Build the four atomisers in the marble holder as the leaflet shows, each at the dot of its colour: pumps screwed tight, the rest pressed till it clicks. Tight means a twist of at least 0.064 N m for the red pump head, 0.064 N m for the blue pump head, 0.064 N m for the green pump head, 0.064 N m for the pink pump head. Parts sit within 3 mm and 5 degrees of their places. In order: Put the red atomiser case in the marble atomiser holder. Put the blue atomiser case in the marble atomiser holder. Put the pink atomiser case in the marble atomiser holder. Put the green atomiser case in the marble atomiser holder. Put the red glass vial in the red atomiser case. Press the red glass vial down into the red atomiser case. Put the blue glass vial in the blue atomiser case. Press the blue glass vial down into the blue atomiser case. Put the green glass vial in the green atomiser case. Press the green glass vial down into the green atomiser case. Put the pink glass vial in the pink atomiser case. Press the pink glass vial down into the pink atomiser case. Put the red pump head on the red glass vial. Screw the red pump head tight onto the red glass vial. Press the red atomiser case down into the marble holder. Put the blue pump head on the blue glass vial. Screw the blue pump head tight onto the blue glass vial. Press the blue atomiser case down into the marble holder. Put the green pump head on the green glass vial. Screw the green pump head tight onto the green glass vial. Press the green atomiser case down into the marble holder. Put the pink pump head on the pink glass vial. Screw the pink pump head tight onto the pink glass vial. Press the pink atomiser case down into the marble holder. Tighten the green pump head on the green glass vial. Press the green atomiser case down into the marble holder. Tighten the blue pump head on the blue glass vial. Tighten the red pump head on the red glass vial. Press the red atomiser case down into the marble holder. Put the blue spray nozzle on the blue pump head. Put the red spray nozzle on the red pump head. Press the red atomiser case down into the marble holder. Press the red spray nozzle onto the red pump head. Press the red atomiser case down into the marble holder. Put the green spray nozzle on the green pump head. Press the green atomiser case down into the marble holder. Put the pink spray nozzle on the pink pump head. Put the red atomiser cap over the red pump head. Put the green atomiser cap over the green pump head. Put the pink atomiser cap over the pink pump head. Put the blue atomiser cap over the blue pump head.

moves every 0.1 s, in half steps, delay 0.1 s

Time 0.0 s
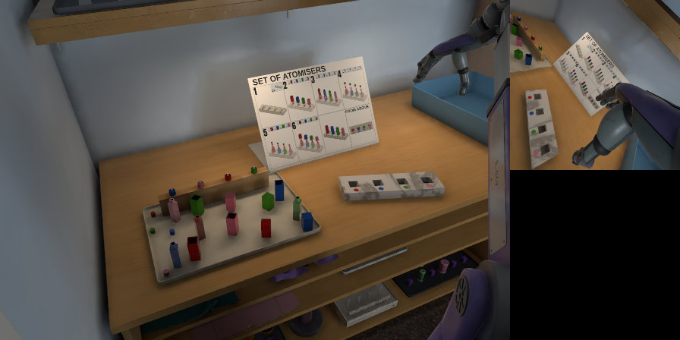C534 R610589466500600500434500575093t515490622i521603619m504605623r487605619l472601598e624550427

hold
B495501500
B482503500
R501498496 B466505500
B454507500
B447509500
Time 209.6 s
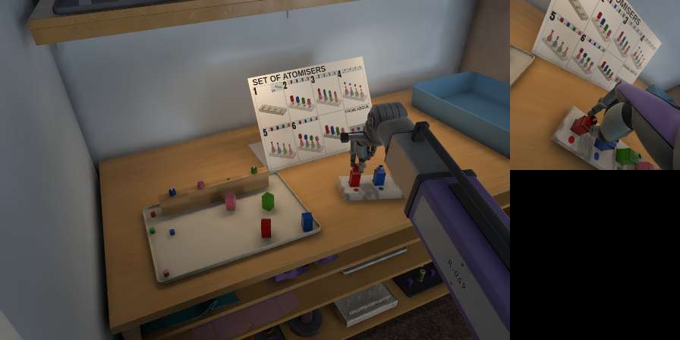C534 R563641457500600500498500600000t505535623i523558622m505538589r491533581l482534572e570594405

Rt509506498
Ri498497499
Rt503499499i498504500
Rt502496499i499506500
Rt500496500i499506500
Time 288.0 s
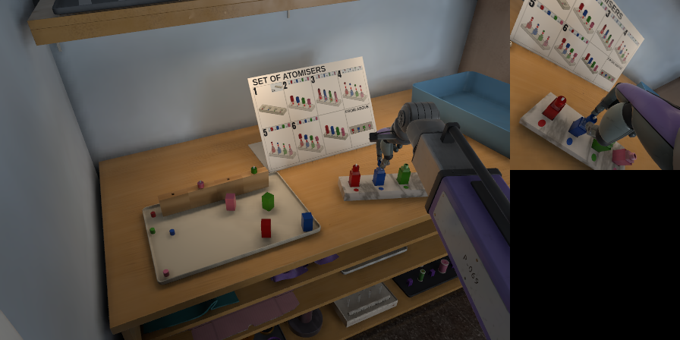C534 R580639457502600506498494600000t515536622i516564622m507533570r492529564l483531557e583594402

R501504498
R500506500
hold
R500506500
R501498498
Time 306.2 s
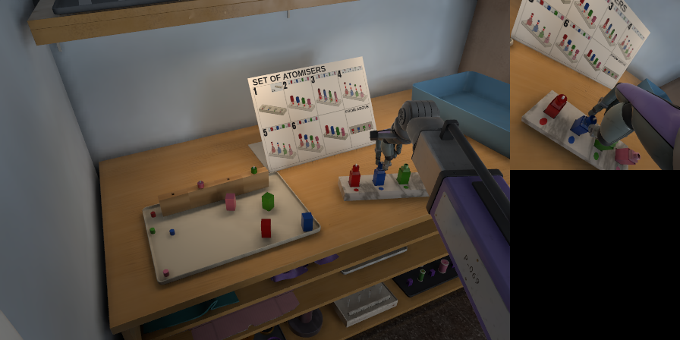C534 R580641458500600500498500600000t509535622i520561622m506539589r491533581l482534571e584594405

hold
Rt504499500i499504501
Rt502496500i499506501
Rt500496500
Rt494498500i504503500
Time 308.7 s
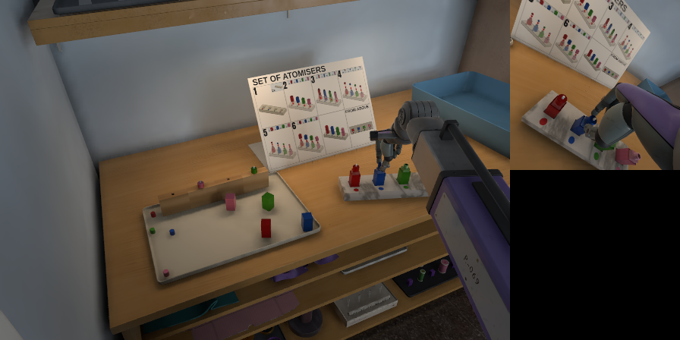C534 R580641458500600500498500600007t516531622i516567622m506538589r491533581l482534571e584594405

Rt486504500i512496500
Rt487507500i512493500
Rt493508500i506493500
Rt500508499i499493499
Rt505508499i495493499
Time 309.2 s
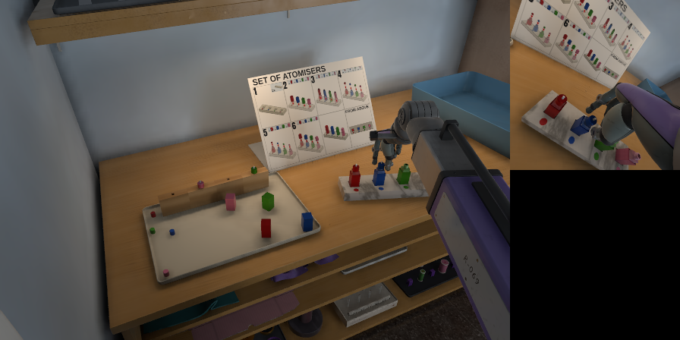C534 R580641458500600500498500600000t501535622i530562623m506539589r491533581l482534571e583594405

Rt507506499
hold
Rt506504499i498498500
Rt506504499i496499500
Rt507503498i495499499
Rt509503498i495499499
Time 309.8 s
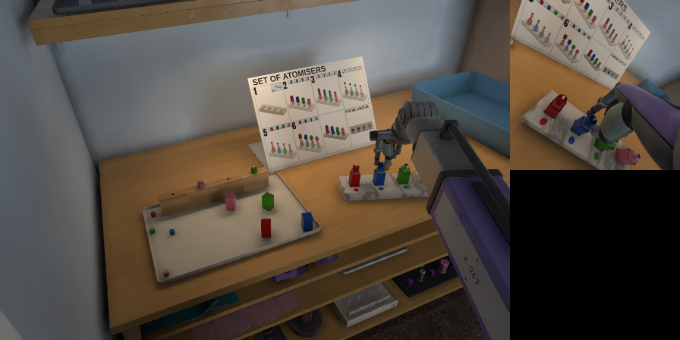C534 R580641458500600500498500600000t504537622i525558622m506539589r491533581l482534571e583594405

Rt509503498i495498499
Rt509504498i495497499
Rt508505498
Rt505500500i498501500
Rt503498500i499503501
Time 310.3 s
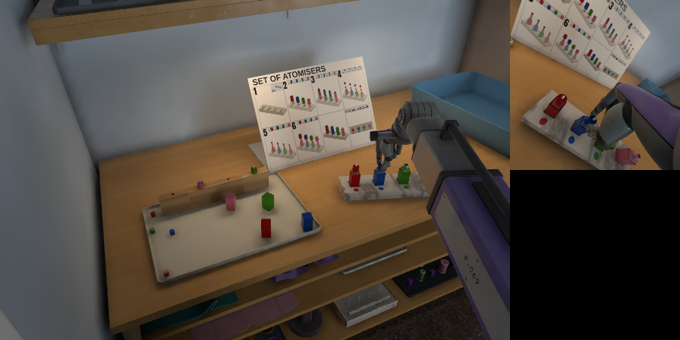C534 R580641458500600500498500600002t513534622i516563622m506538589r491533581l482534571e584594405

Rt502496500i499506500
Rt499496500i500504500
Rt493498500i506502500
Rt488503500i512497500
Rt486507500i513494500
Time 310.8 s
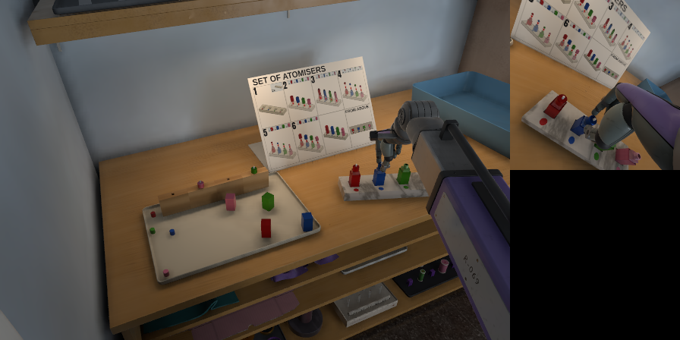C534 R580641458500600500498500600009t514530622i517568623m506538589r491533581l482534571e583594405

Rt491508500i508493500
Rt498507499i502493499
Rt504507499i497493499
Rt506508499i496493499
Rt506505499i497496499
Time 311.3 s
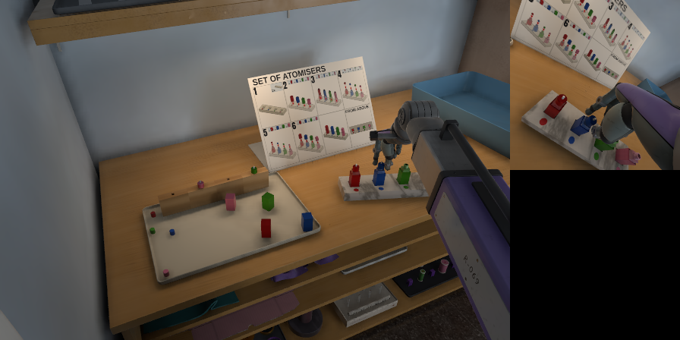C534 R580641458500600500498500600000t502537622i528559622m506539589r491533581l482534571e583594405

Ri497498499
Rt506504499i497499500
Rt507503499i496500500
Rt508503498i495499499
Rt509503498i494499499
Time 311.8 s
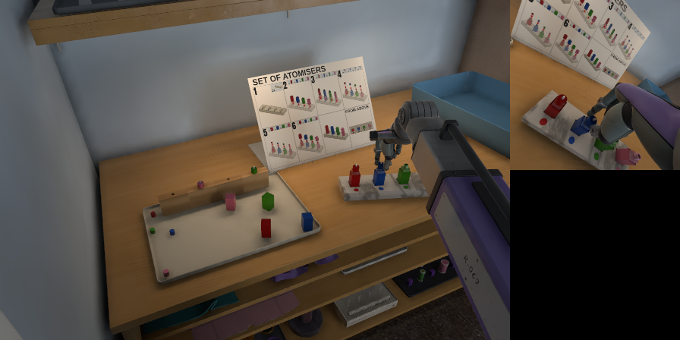C534 R580641458500600500498500600000t506537622i523559622m506539589r491533581l482534571e583594405

Rt509504498i494498499
Rt509505498
hold
Rt504499500i499502500
Rt502496500i499505500
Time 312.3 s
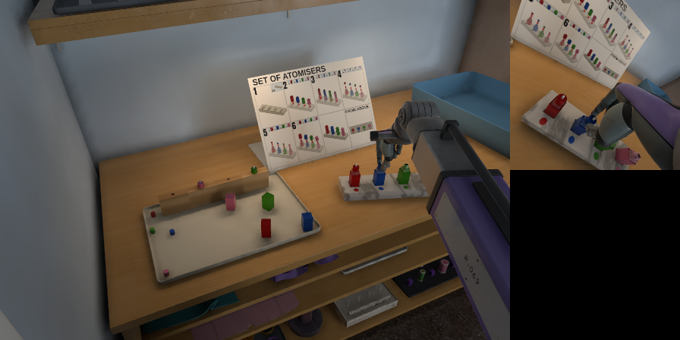C534 R580641458500600500498500600002t514534622i516563622m506538589r491533581l482534571e584594405

Rt501496500
Rt496497500i503503500
R501500498t490501500i509499500
Rt486505500i513496500
Rt488507500i511494500
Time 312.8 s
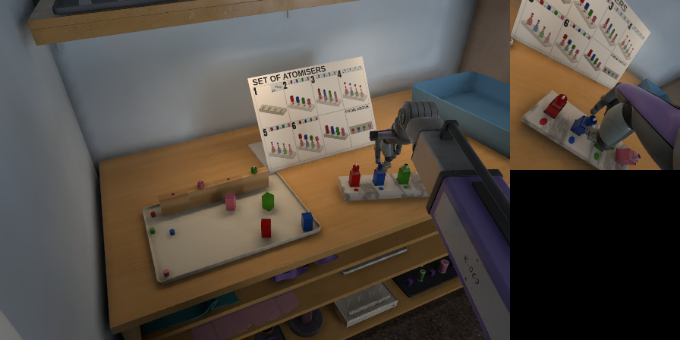C534 R580641458500600500498500600007t509531622i521567622m506538589r491533581l482534571e583594405

Rt495507500i505493500
Rt502508499i499493499
Rt506508499i496493499
Rt507506499i496495499
hold
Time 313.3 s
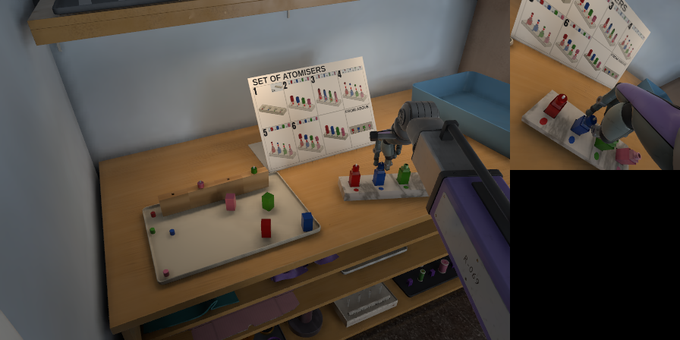C534 R580641457500600500498500600000t503538622i527558622m506539589r491533581l482534571e584594405

Rt505504499i497498500
Rt506503499i496499500
Rt507503498i495499499
Rt509503498i495499499
Rt509503498i495498499
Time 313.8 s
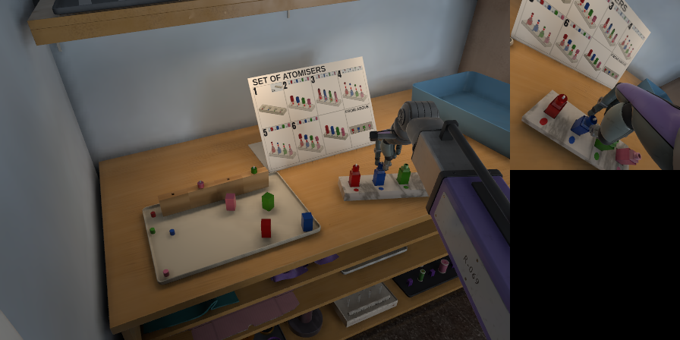C534 R580641457500600500498500600000t507536622i522561622m506539589r491533581l482534571e583594405

Rt509504498i495497499
hold
Rt504500500i498501500
Rt502497500i499504500
Rt502495500i499505500
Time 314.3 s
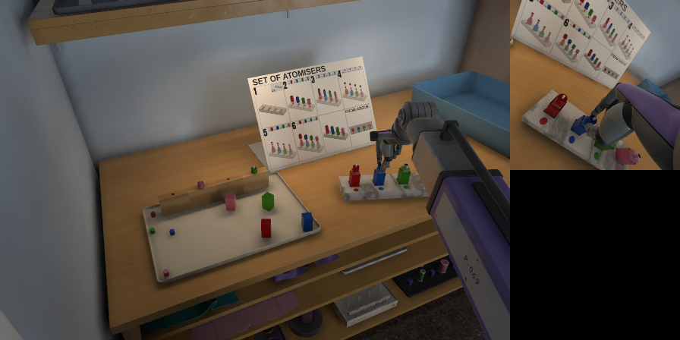C534 R580641457500600500498500600003t515534622i516564622m506538589r491533581l482534571e584594405

Rt498496500i501504500
Rt492499500i507501500
Rt487504500i512497500
Rt487507500i513494500
Rt492508500i507493500
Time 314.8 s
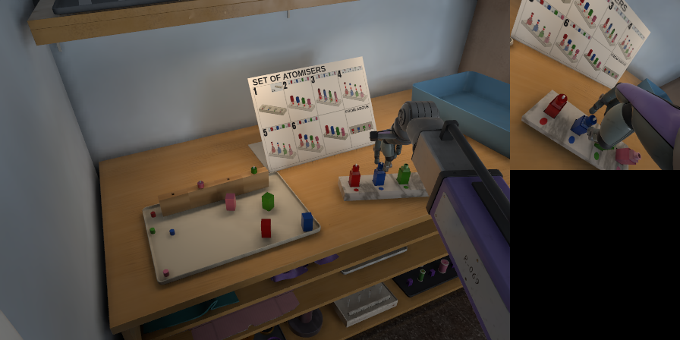C534 R580641457500600500498500600006t506532622i524566623m506538589r491533581l482534571e584594405

Rt499507499i501493499
Rt504507499i496492499
Rt506508499i495493499
Rt506505499i497497499
Ri497498499
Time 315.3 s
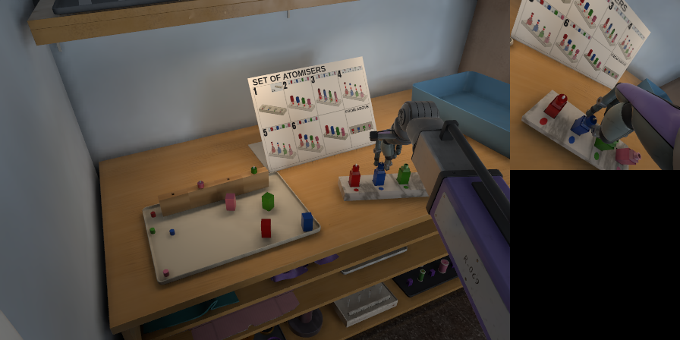C534 R580641458500600500498500600000t503538622i526557622m506539589r491533581l482534571e584594405

Rt506503499i497499500
Rt507503499i496499500
Rt508503498i495499499
Rt509503498i495498499
Rt509504498i495497499
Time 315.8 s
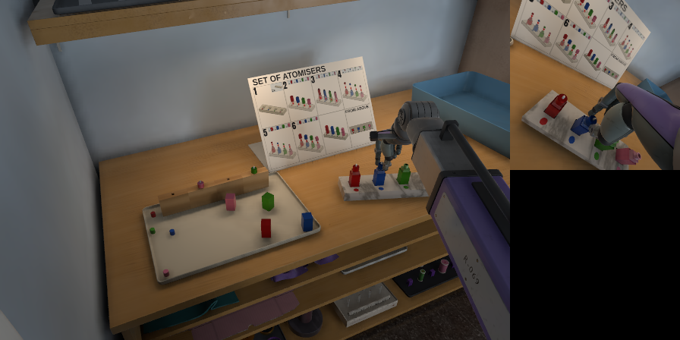C534 R580641457500600500498500600000t508536622i521561622m506539589r491533581l482534571e584594405

Rt508505498
Ri498496499
Rt503498500i498503500
Rt502496500i499506500
Rt500496500
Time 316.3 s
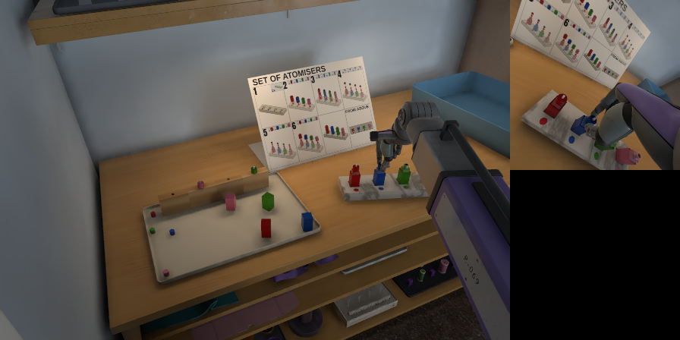C534 R580641457500600500498500600003t515533622i515564622m506538589r491533581l482534571e584594405

Rt495498500i505503500
Rt489502500i510499500
Rt486505500i513495500
Rt489507500i509493500
Rt496507500i503493500
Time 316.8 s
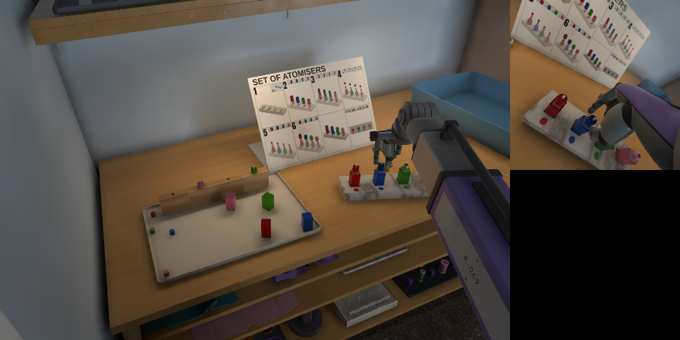C534 R580641457500600500498500600005t506532622i525566623m506538589r491533581l482534571e584594405

Rt503508499i498493499
Rt506508499i496493499
Rt506506499
Ri497498499
Rt506504499i497499500
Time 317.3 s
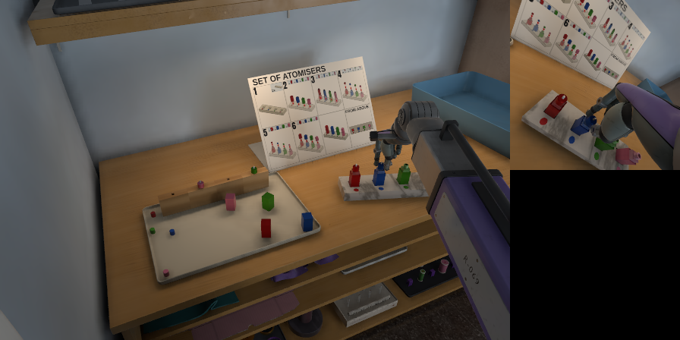C534 R580641458500600500498500600000t504538622i526557622m506539589r491533581l482534571e584594405

Rt507503499i496499500
Rt508503498i495499499
Rt509503498i495499499
Rt509504498i495498499
Rt508505498i496497499
